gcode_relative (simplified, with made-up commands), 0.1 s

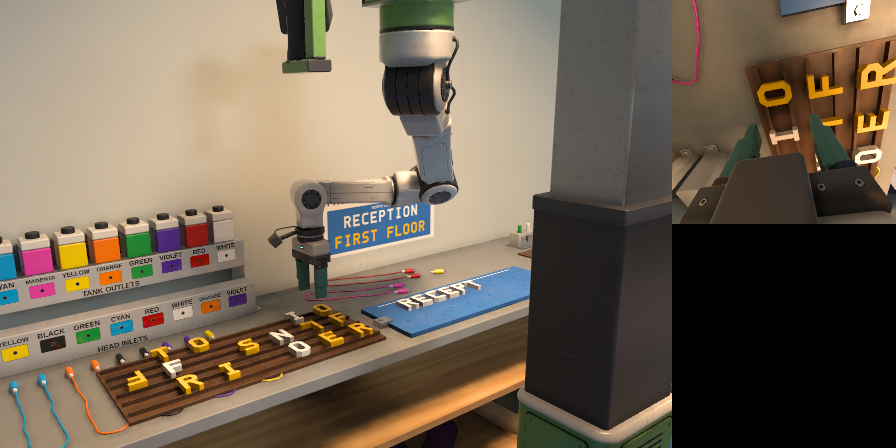R 588 96 937, -1 0 -100, -100 -2 1, 64. Base. Camera -554 778 1406, 81 -54 -23, -56 -83 -2

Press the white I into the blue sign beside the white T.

G91 G1 X1.6 Y13.0 Z-6.5
